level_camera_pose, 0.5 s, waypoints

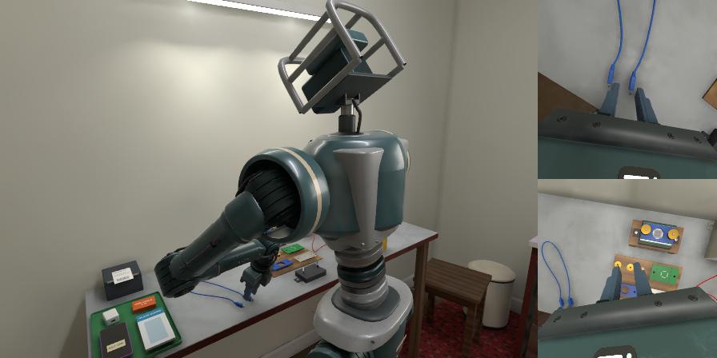R -20 430 1172, -33 92 23, 56 -1 83, 22. L -85 591 875, -31 93 22, 56 0 83, 28. Base. Camera 629, -1 23 97, 100 4 0
R495608543467592523556499583022 L479648469469593522556500583028 B500500500

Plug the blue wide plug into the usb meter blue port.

L480648469469593521555500583022
